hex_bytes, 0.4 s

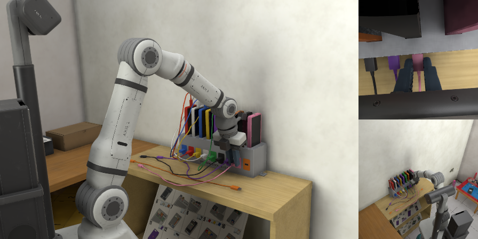R 181 476 1272, 19 96 22, 76 0 -65, 15. Camera 532, -1 24 97, 100 4 0

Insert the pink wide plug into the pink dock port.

8847FC827800800800FFF
